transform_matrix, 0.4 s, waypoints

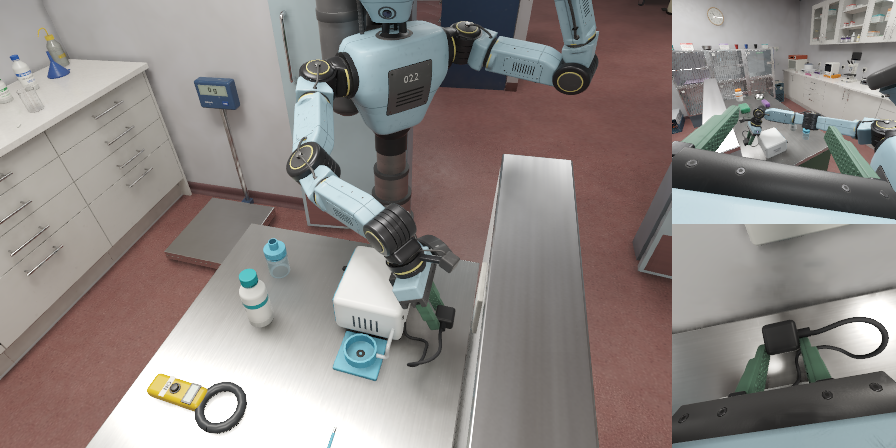R 672 -305 83, 35 27 -90, 71 -70 7, 39. L 324 101 520, 26 -96 -7, -94 -24 -25, 110. Camera 1078 -641 763, -71 27 -65, 43 90 -9
right matrix: 0.610 0.711 0.350 0.672 0.660 -0.700 0.271 -0.305 0.438 0.066 -0.897 0.083; gripper: 0.039
left matrix: -0.221 -0.940 0.260 0.324 -0.130 -0.236 -0.963 0.101 0.967 -0.246 -0.070 0.520; gripper: 0.110

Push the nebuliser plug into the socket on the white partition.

right matrix: 0.612 0.711 0.347 0.666 0.659 -0.700 0.274 -0.311 0.438 0.061 -0.897 0.092; gripper: 0.030
left matrix: -0.221 -0.940 0.261 0.324 -0.130 -0.237 -0.963 0.101 0.967 -0.246 -0.070 0.520
